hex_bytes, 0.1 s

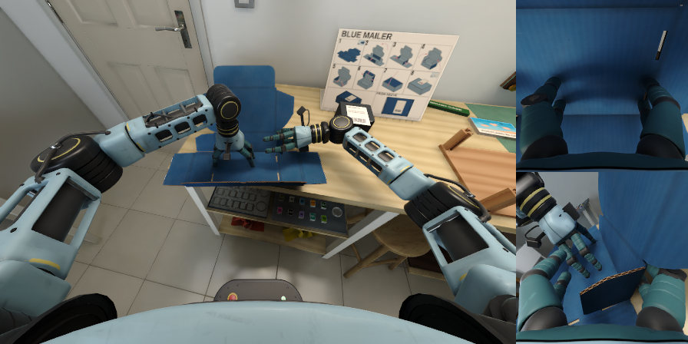R 41 405 437, -97 26 4, 17 51 85, 96, tips 19 -56 131, 19 56 131, -19 56 131, -19 -56 131. L -83 451 392, 0 100 5, -100 0 1, 112, tips 19 64 131, 19 -64 131, -19 -64 131, -19 64 131. Base. Head 0 53. Camera 1266, 0 80 60, 100 0 0

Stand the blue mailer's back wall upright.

7DD7DD80F79F7F977724D800800800800800800800800800800800800800800800800800800221800800800800800800800800800800800800800800800800800
